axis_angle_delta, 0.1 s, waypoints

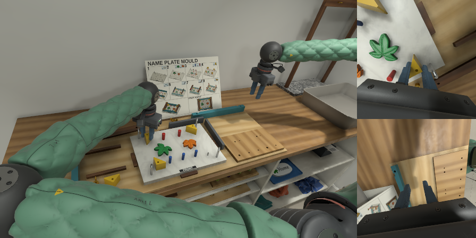R 683 -126 181, 0 0 -100, -100 -4 0, 33. L 655 422 59, 0 0 -100, 68 73 0, 28. Camera 26 570 647, 73 -33 -60, -35 -93 9

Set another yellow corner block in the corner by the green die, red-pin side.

right position: -0.1 0.0 0.0
left position: 0.0 0.0 0.0; rotation: 0.05 -0.47 -0.88 0.3; gripper: 3.8
